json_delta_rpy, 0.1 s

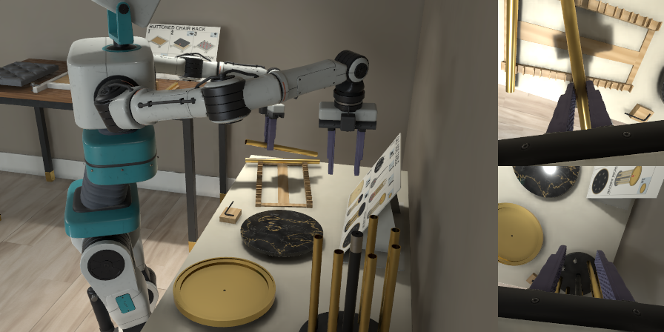R 564 -366 373, 5 8 -100, 93 -36 2, 50. L 570 324 150, -10 -14 -98, 12 -98 13, 19. Base. Camera 62 -1467 930, 21 88 -42, 97 -23 0

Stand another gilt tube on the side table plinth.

{"right": {"position": {"x": -2.5, "y": 25.5, "z": 2.6}, "rotation": {"roll": -0.3, "pitch": 0.1, "yaw": 0.6}}, "left": {"position": {"x": -5.1, "y": -26.0, "z": 10.5}, "rotation": {"roll": -2.4, "pitch": 3.2, "yaw": 3.3}, "grip": 0.00}}
